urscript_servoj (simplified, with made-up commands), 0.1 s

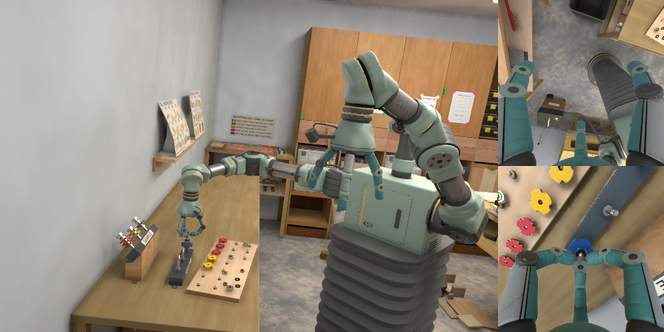R joints 98 81 -106 79 -117 98 -171, 407 -614 100, 0 0 -100, 76 -65 0, 18, tips 0 -17 131, 15 8 131, -15 8 132. L joints 132 -1 -128 25 -103 152 -132, 562 113 504, 0 0 -100, 0 -100 0, 142, tips 0 82 147, 71 -41 147, -71 -41 147. Torso joints 410. Base. Camera 1254 514 711, -69 -69 -22, -72 69 10
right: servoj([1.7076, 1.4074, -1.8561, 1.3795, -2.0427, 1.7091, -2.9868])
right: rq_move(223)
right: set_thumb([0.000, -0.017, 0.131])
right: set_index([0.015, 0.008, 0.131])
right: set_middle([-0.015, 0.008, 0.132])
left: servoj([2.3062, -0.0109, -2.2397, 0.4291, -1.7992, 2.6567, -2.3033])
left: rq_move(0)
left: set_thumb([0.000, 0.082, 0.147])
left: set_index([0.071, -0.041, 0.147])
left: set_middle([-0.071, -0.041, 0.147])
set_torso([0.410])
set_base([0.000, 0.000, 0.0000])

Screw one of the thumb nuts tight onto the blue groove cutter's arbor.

right: servoj([1.6865, 1.4073, -1.8573, 1.3800, -2.0282, 1.6788, -2.9733])
right: rq_move(249)
right: set_thumb([0.000, -0.011, 0.128])
right: set_index([0.005, 0.003, 0.126])
right: set_middle([-0.004, 0.001, 0.124])
left: servoj([2.3064, -0.0106, -2.2392, 0.4301, -1.7990, 2.6560, -2.3022])
set_base([0.000, 0.000, -0.0001])
